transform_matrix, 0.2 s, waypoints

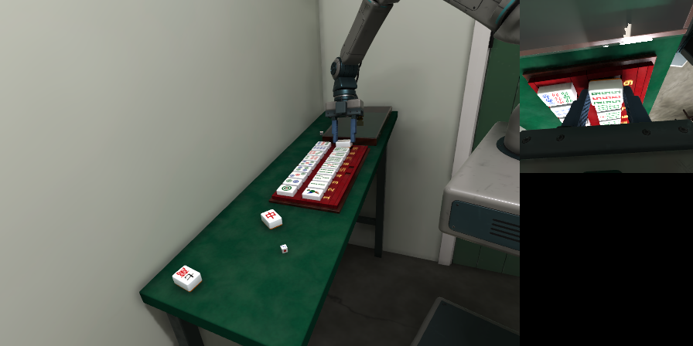R 551 -122 45, -20 38 -90, -95 -29 9, 45. Camera 52 693 421, 68 -59 -44, -70 -70 -14
matrix: 0.228 -0.953 -0.200 0.551 -0.879 -0.290 0.379 -0.122 -0.419 0.089 -0.903 0.045; gripper: 0.045

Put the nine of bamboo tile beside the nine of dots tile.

matrix: 0.238 -0.955 -0.178 0.551 -0.886 -0.289 0.362 -0.122 -0.397 0.071 -0.915 0.041; gripper: 0.036
